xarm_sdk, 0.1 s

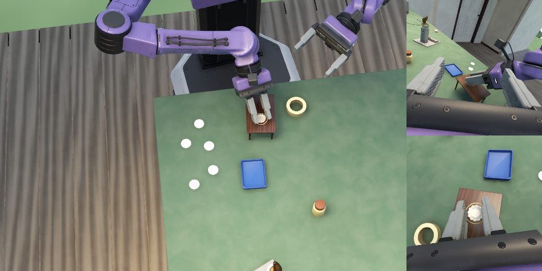R 528 -72 78, 70 7 -71, 10 -99 0, 27. L 471 79 210, 54 -84 -7, -82 -55 17, 94. Camera 1352 -365 1706, -44 7 -89, 24 97 -4
right.set_servo_cartesian([527.7, -71.9, 78.4, 180.0, -44.5, 6.0])
right.set_gripper_position(241)
left.set_servo_cartesian([471.0, 78.9, 209.9, 112.6, -79.5, 10.7])
left.set_gripper_position(850)

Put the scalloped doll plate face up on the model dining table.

right.set_servo_cartesian([527.8, -71.8, 77.2, 179.9, -44.5, 6.0])
right.set_gripper_position(340)
left.set_servo_cartesian([471.0, 78.9, 210.0, 112.6, -79.5, 10.7])
